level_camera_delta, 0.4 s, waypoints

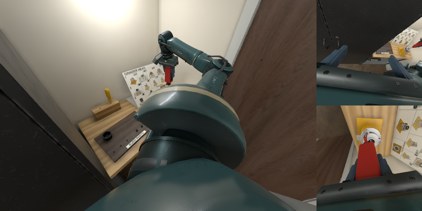R 74 276 659, 18 96 21, -77 0 63, 42. L -308 -10 -180, -34 60 72, 81 -21 55, 110. Base. Head -73 39. Camera 577, 0 63 78, 100 0 0

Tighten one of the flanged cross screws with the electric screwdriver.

R500508500500500500490 L500500500 B500500500
